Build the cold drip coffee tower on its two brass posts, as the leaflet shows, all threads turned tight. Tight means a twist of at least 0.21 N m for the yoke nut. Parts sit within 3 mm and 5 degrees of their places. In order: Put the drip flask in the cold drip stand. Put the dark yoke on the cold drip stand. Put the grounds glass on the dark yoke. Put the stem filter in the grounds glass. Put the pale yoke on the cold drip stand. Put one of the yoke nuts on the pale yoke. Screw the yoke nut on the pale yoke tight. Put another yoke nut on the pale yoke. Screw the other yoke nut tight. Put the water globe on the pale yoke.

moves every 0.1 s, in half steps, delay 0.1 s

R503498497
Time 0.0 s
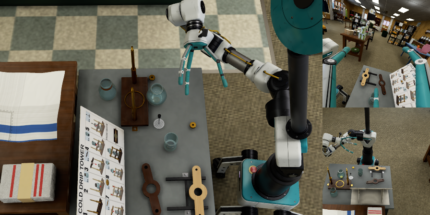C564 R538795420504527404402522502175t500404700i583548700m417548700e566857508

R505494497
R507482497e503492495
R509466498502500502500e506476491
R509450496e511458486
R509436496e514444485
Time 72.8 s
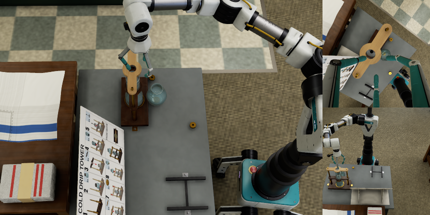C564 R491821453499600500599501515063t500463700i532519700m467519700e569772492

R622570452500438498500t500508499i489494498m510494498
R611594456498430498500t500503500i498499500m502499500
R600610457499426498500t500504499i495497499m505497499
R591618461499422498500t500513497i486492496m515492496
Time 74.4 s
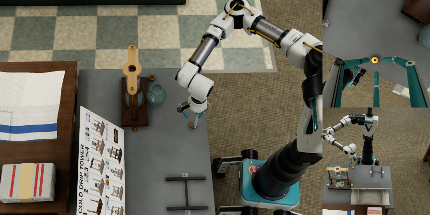C564 R545886428499600500500500600048t500470700i526515700m474515700e584803507

hold
hold
hold
hold
hold
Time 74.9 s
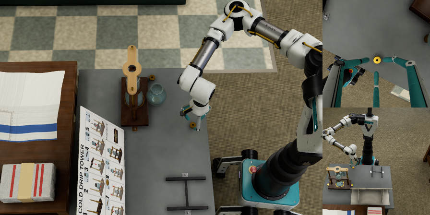C564 R546888428499600500497500600048t500470700i526515700m474515700e584804507

hold
R500498500
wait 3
R498510500
R496522499500500498500
R496540499
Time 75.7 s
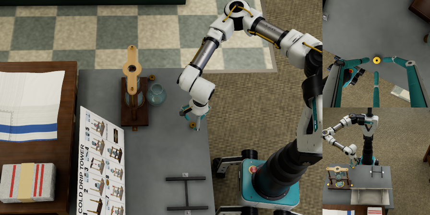C564 R546890428500600500497500600048t500470700i526515700m474515700e584805507

R496550499
R498548500
R500536498
R502522498
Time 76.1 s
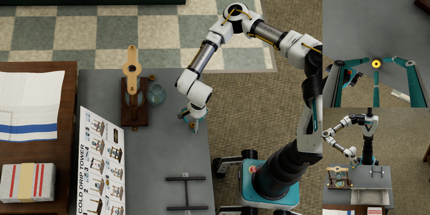C564 R545897428501600500497500600048t500470700i526515700m474515700e584808506

hold
hold
Rt500503500i497499500m503498500
Rt500509500i492496500m507495500
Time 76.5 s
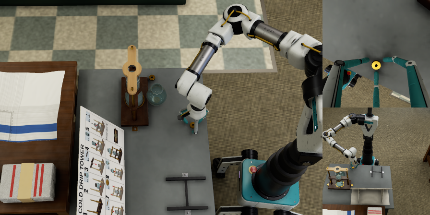C564 R545899428500600500497500600046t500470700i526515700m475515700e584809506

Rt500512500i489494500m510494500
Rt500503500i499499500m501499500
Rt500506498i493496498m508496498
Rt500512496i485491495m515491495
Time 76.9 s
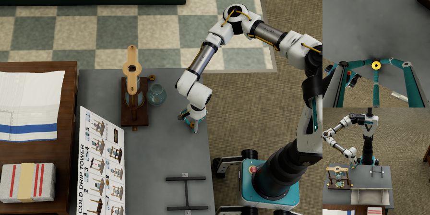C564 R545899428500600500497500600028t500480699i518510699m482510699e584809506

Rt500518495i478487492m522487492
Rt500516495
hold
hold
R496482499500498500500m520488492
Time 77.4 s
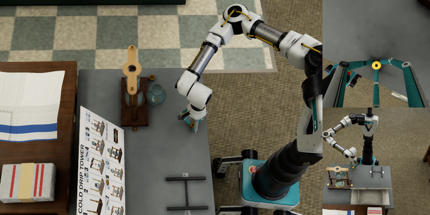C564 R545899428500600500497500600022t500483698i516509699m484509699e584809506

R487462501500494500500
R468430505500482500500
R449404507500470500500
R432386509500458500500
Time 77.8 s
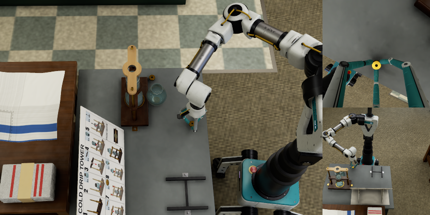C564 R542893429500600500492500600022t500483698i516509699m484509699e583805506

R422378511500448500500
R415378513500442500500
R411378512500436500500
R409380512500432500500
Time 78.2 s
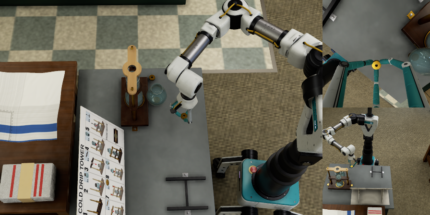C564 R530875431500600500466500594022t500483698i516509699m484509699e579796504

R407380511500430502500
R407380511500428502500
R411378512500426502500
R415374511502426500500
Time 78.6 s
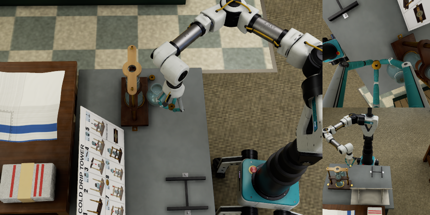C564 R515856433500600500434501575022t500483698i516509699m484509699e573788499

R421372513502426500500
R425368514502428502500
R427368514500432502500
R420374517500436502500
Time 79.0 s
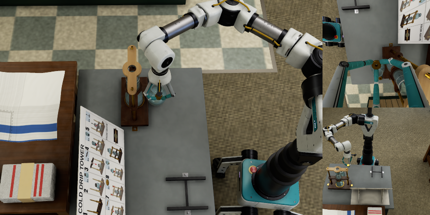C564 R502837435500600500410500543022t500483698i516509699m484509699e568778492

R411386514500440500500
R397416509502446500500
R394446506502454502500
R411474502501466502500
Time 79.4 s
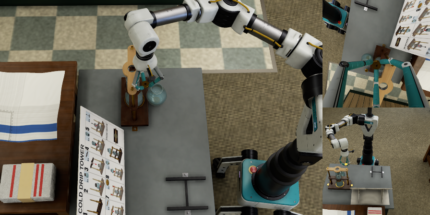C564 R488820438501600499401501513022t500483698i516509699m484509699e562769479

R434492501501478502500
R463500500502488502500
R484500498502494502500i479489492
R496498499
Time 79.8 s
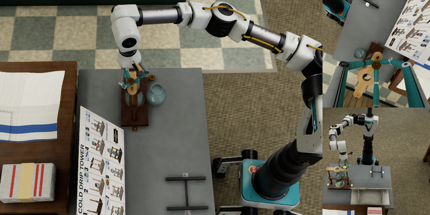C564 R477819438501600499400501500022t500483698i515509699m484509699e558767470

hold
hold
hold
R509502488
R515504479
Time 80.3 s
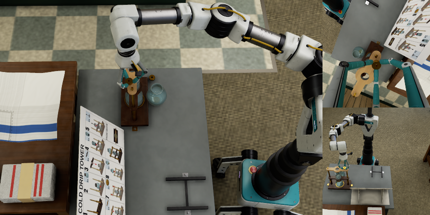C564 R477819438500600500400500500022t500483698i515509699m484509699e558767470

R518508473
R516508475
R512506482
hold
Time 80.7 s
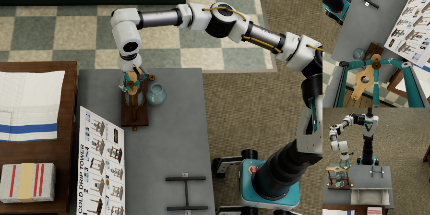C564 R479820435500600500400500500022t500483698i515509699m484509699e559768471

hold
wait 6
R505500497
R505504495
R505508497
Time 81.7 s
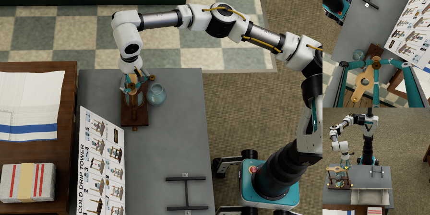C564 R479821434500600500400500500022t500483698i515509699m484509699e559768471

R503510497
R502510498
R503510497
R503506497t500514496i480488492m521488492
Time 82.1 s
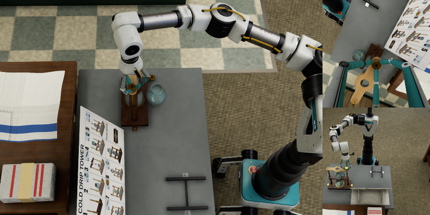C564 R480823434500600500400500500022t500483698i515509699m484509699e559770472

hold
hold
R503502497500548500500t500518494i475485489m526485489
R503502497500596500500t500519493i474484488m527485488
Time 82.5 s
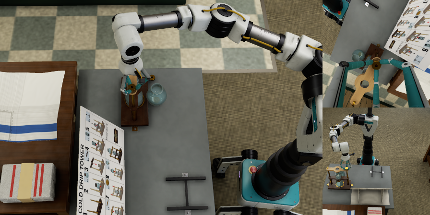C564 R480823434500600500400500500022t500483698i515509699m484509699e559770472

R503502497500638500500m527484488
R503502497500656500500i473485488
R503502497500662500500
R503502497500664500500
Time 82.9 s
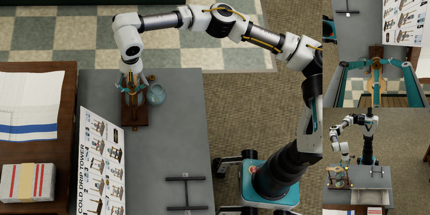C564 R480823434500600500423500564022t500484698i516508699m485510699e559770472

R502502498500664500500i472486488m526482488
R502502498500664500500
R502502498500664498500
R502502498500664498500
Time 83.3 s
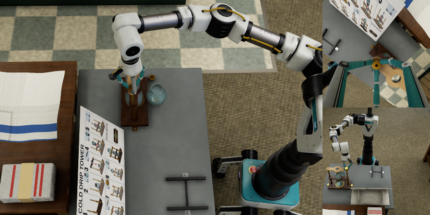C564 R479823434499600500499500600022t500483698i516508699m485509698e559770472

R502502499500664498500
R502502499500664500500
R505502497502664500500
R505502497502664500500i472487488m525483489
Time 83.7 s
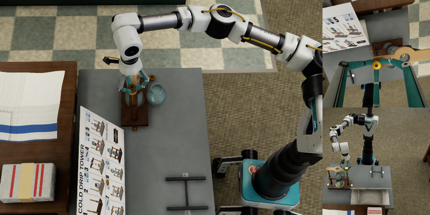C564 R479823434500600500576500565022t500483698i516508699m485509698e558770472

R505502497500664500500
R503502497500664500500
R502502498500664500500
R503502497500664500500
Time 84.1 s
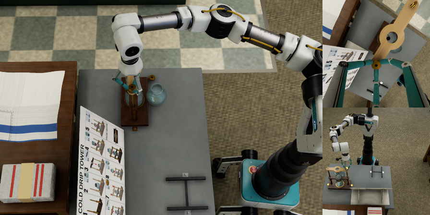C564 R479824434500600500599500483022t500483698i515508698m485508698e558770472

R503502497500664500500
R503502497500664500500
R503502497500664500500
R503502497500664500500
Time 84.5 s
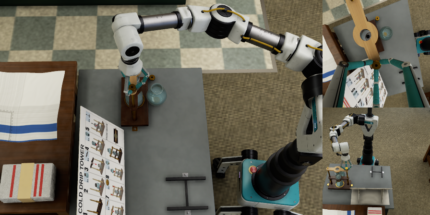C564 R479824434500600500550500414022t500483698i515509698m485508699e558771472

R503502497500664500500
R503502497498664500500
R503502497498664500500
R503502497500656500500
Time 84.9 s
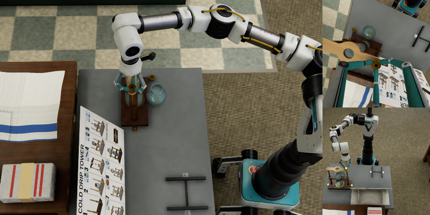C564 R479824434500600500466500406022t500483698i515509698m485508699e558771472

R503502497500616498500
R503502497500562498500t500515495i479490492m520487492
R503500497500482500500t500505499i493496498m507496498
R503500497500414500500t500499500i501500500m500501500
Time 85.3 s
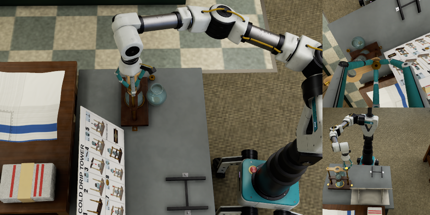C564 R479824434500600500420500440022t500482698i515509698m484508699e558771472

R503500497500366500500t500499500i501500500m500501500
R502500498500344500500t500499500i502500500m500501500
R502498498500336500500t500498500i502500500m499501500
R502496498500336500500t500498500i502501500m498501500
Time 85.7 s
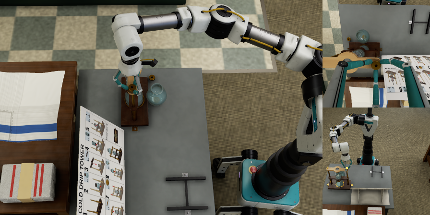C564 R479824434500600500474500403027t500480699i517510699m482509699e558771472

R503496497500334500500
R503496497500334500500i502501500m498501500
R503498497500334500500t500498500i502501500m499502500
R503496497500334500500m499502500
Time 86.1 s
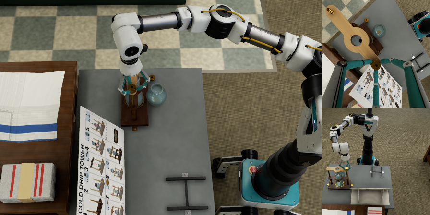C564 R479824434501600500559499419032t500478699i519511699m480511699e558770471

R502496498500334502500t500498501i502501501m499501500
R502496498500334502500
R502496498500334502500
R502498498500334500500
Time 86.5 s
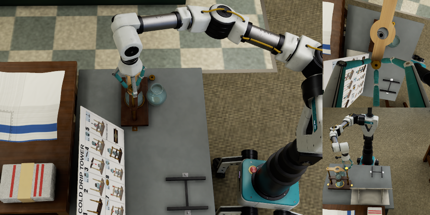C564 R479824434500600500600500495037t500475700i522512700m479512699e558770472

R503498497500334500500
R503498497500334500500
R503496497500334500500
R502496498500334502500
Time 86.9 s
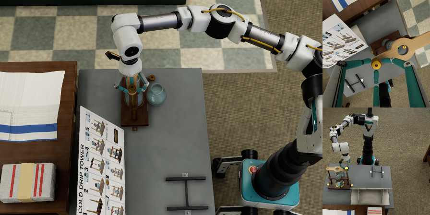C564 R479824434501600500566500575037t500475700i522512700m479512699e558770472

R502496498500334502500
R502496498500334500500
R502496498500334500500
R503496497500334500500
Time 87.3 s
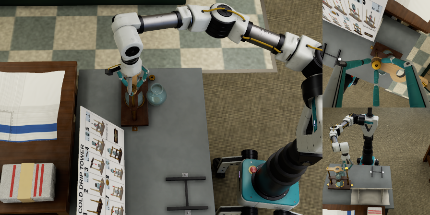C564 R479823434500600500483500599037t500475700i522512700m479512699e559770472

R503498497500334500500
R502498498500334500500
R502498498500334500500
R503498497500342500500t500503500i497498500m502499500
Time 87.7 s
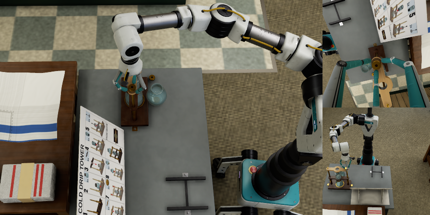C564 R479823434500600500419500558037t500475700i522512700m479512699e559770472

R503498497500384500500t500509500i492496500m507496500
R503498497500430500500t500511500i490494500m510494500
Rt500504499i495497498m505497499
R502498498t500510495i487492494m514493494
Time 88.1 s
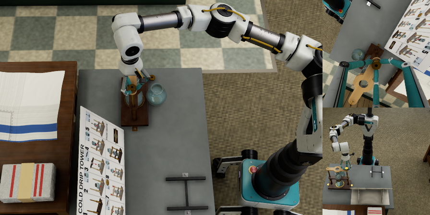C564 R479823434500600500401500490025t500482701i516510701m482509700e559769472

Rt500519492i477486489m524487489
Rt500521492i474484488m527486488
hold
hold
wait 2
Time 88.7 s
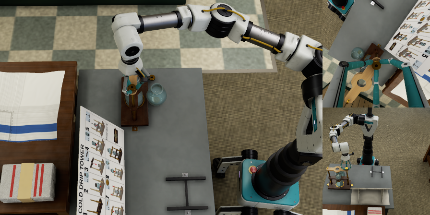C564 R479824434500600500401500487022t500483698i515509699m484509699e559770472

R503494497
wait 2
R503494497500550500500
R503494497500600500500
R503494497500642500500
R503494497500658500500
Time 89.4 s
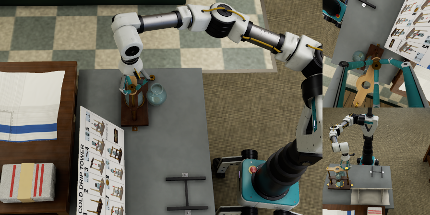C564 R479824434500600500404500526022t500483698i516508699m485509699e559770472

R502494498500662500500
R502494498502664500500
R502494498502666500500
R502494498502666500500
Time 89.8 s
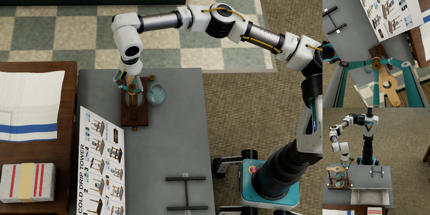C564 R479824434500600500458500591022t500483698i516508699m485510699e559770472

R502496499500666500500t500519493i473486488m525484488
R504496499500666500500
R504496499500666500500
R505494497500666500500
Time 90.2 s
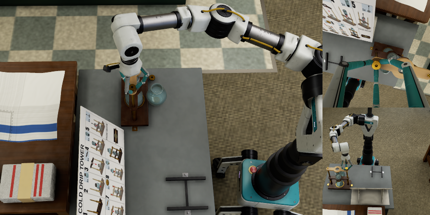C564 R479824434500600500534500594022t500483698i515509699m484509699e558770472

R505494497502666500500
R505494497502666500500
R505494497502666500500
R505494497500666500500
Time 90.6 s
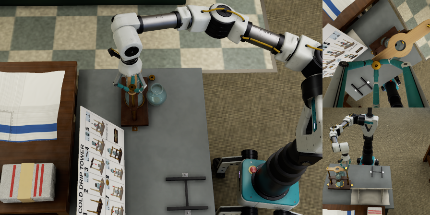C564 R479824434500600500598500521022t500483698i515508699m484509699e558770472

R505494497500666500500
R505494497500668500500
R503494497500668500500
R503494497500666500500
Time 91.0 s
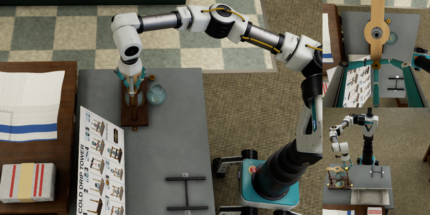C564 R479824434500600500578499437022t500482698i515508699m484508699e558770472

R503494497500666500500
R503496497502666500500
R503496497502666500500
R503494497500666500500
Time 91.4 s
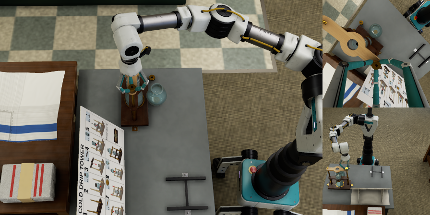C564 R479824434500600500511500401022t500483698i515509699m484509699e558770472

R503494497500666500500
R503494497500658500500
R503494497500618500500
R503494497500562500500t500515495i480489492m519489492
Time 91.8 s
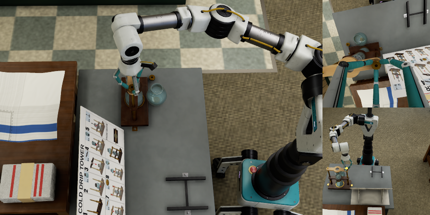C564 R479824434500600500426500433022t500483698i515509699m484508699e558770472

R503494497500482500500t500505499i493496498m507496498
R503494497500414500500t500499500i501500500m500501500
R503494497500366500500t500499500i501500500m499501500
R502494498500344500500t500499500i502500500m499502500
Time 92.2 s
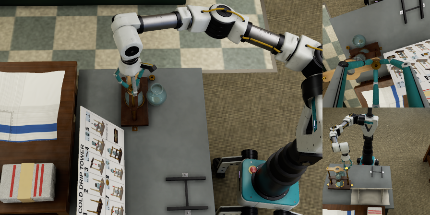C564 R479823434500600500445500417026t500480699i516509699m482509699e558770472

R502496498500338500500t500499500i502501500m499501500
R502498498500336500500t500498500i503502500m498501500
R502498498500334500500
R504498499500334502500
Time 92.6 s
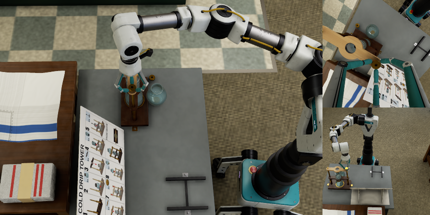C564 R479823434501600500529499404032t500478699i520511699m480511699e558770471

R502496498500334502500t500499500i501501500m499501500
R502496498500334502500t500498500i501501500
R503496497500334500500i501501500m499501500
R503496497502334500500
